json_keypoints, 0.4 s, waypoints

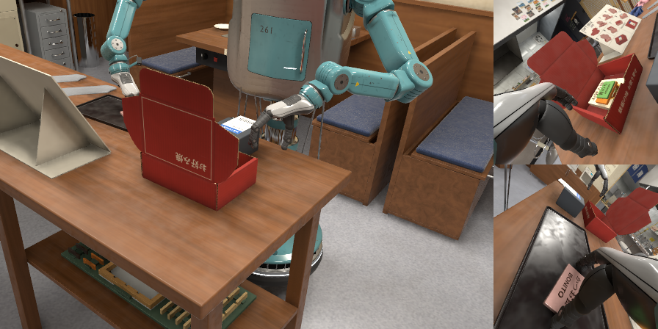R 346 -417 17, 1 1 -100, 59 80 1, 96, tips 15 -12 123, 21 105 124, 4 104 125. L 548 130 133, 20 -18 -96, -71 65 -27, 80, tips 15 1 125, 21 -94 126, 4 -94 125. Base. Camera 1519 432 630, -82 -30 -48, -38 92 6
{"right": {"points": [345.0, -418.1, 136.8, 311.3, -463.3, 16.0, 380.1, -369.9, 17.6], "thumb": [14.7, -11.8, 122.9], "index": [20.9, 105.3, 124.3], "middle": [4.0, 104.4, 124.6]}, "left": {"points": [524.0, 152.1, 248.2, 512.2, 162.9, 119.2, 583.3, 98.0, 145.9], "thumb": [15.1, 1.1, 124.6], "index": [21.1, -93.9, 125.8], "middle": [3.7, -93.7, 125.4]}, "base": [0.0, 0.0, 0.000]}

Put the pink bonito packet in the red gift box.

{"right": {"points": [345.2, -418.0, 134.5, 318.3, -453.4, 14.2, 371.9, -380.8, 14.7], "thumb": [14.8, -1.5, 124.6], "index": [21.8, 96.8, 125.4], "middle": [4.1, 99.3, 125.3]}, "left": {"points": [524.7, 152.0, 247.7, 513.0, 162.8, 118.7, 583.9, 98.1, 145.3], "thumb": [15.2, 1.0, 124.6], "index": [21.1, -94.2, 125.7], "middle": [3.8, -93.3, 125.4]}, "base": [0.1, 0.1, 0.000]}
